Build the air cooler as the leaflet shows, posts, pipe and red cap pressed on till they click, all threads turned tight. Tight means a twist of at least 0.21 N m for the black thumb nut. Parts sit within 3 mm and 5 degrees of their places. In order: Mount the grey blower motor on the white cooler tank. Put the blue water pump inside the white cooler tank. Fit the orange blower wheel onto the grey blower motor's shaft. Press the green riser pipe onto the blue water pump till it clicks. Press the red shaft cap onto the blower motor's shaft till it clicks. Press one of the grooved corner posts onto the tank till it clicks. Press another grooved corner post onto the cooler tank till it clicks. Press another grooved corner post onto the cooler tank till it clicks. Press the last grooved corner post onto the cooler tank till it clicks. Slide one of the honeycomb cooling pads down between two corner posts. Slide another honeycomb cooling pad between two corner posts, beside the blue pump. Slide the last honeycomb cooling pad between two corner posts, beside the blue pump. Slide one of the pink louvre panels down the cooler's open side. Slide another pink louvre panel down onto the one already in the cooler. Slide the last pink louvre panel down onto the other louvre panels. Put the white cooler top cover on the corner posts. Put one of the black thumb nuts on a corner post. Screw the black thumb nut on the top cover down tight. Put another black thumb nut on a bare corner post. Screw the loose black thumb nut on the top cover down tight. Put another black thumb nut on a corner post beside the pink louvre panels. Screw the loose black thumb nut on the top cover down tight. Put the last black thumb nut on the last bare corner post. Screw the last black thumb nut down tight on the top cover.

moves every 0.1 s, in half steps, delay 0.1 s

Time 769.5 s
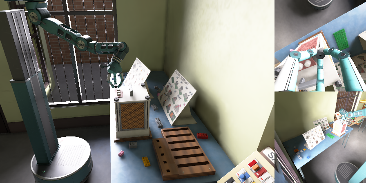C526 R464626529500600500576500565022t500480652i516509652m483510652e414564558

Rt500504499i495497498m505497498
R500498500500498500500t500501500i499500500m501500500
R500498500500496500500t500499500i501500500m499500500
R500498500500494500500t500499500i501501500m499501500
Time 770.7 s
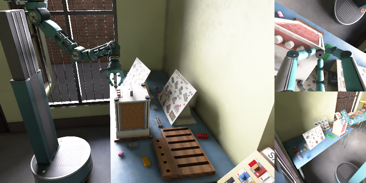C526 R465626530500600501471500596033t500475652i521512652m478512652e398586563

R499500498500398500500
R500500500500396500500
R499500498500418500500
R499500498499458498500
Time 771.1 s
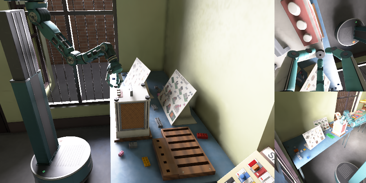C526 R464626530500600500417500556033t500475652i521512652m478512652e392591560

hold
hold
hold
Rt500505500i497498500m504498500
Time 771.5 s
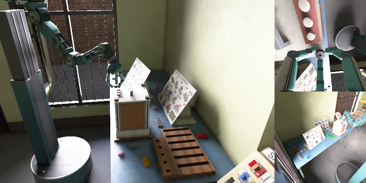C526 R465626530500600500414501551033t500475652i521512652m478512652e391592560

R500502500501502502500
R500502500501506502500
R500500500500514500500
R500500500500546500500t500506497i494496497m506496497
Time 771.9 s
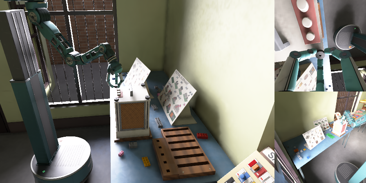C526 R464626529500600500417500555026t500479653i519511652m481511652e392591560

R500500500500580500500t500507497i492495496m509495496
R500500500500600500500t500506498i495497498m507496497
R500498500498604501500t500506498i494497498m508496497
R500498500498604501500t500508497i493496497m509495496
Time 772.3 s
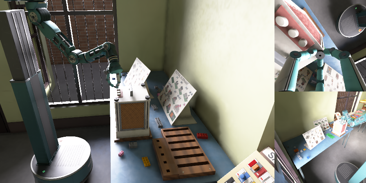C526 R464626530500600501466499594023t500480652i517510651m482510652e397587563

R500498500500602500500t500509496i491495496m511494495
R500498500500602500500t500510495i489494494m512493493
R500498500500604500500t500511495i488493494m514492493
R500498500500604500500t500512494i487493493m514491492
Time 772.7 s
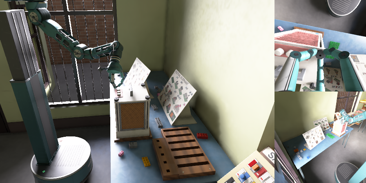C526 R465626530500600500538499592022t500481652i516509651m483510651e407576562

R500498500500596500500
R499496498498562501500
R497496499498526501500t500510496i490494495m511493494
Rt500507497i492495496m509494496
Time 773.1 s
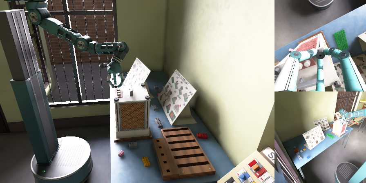C526 R465626530500600500576500566022t500481652i516509651m483510651e414564559

Rt500509496i490494495m511493494
Rt500506497i494496497m507496496
R500498500502498499500t500502499i498499499m503498499
Rt500499500i501500500m500500499
R500498500500494500500t500499500m499500500
